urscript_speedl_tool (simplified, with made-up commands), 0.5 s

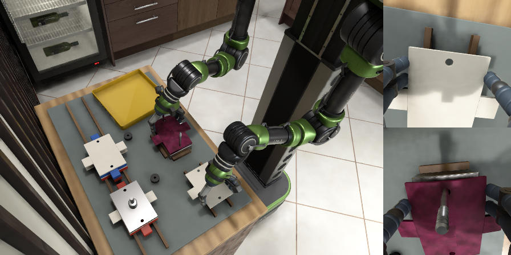R -42 857 665, -4 100 6, 84 0 55, 89, tips 0 -53 146, 12 53 147, -12 53 147. L 136 872 398, 7 99 -10, -80 0 -60, 90, tips 0 54 146, 12 -53 147, -12 -54 147. Base. Camera 1783, 5 80 60, 100 -6 0

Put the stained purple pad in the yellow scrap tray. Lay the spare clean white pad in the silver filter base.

right: speedl(in_tool([0.009, 0.000, -0.125, 0.00, 0.00, 0.00]), a=5)
right: rq_move(106)
right: set_thumb([0.000, 0.000, 0.000])
right: set_index([0.000, 0.000, 0.000])
right: set_middle([0.000, 0.000, 0.000])
left: speedl(in_tool([0.008, -0.005, -0.131, 0.02, 0.01, -0.10]), a=5)
left: rq_move(103)
left: set_thumb([0.000, 0.000, 0.000])
left: set_index([0.000, 0.000, 0.000])
left: set_middle([0.000, 0.000, 0.000])
set_base([0.000, 0.000, 0.000])
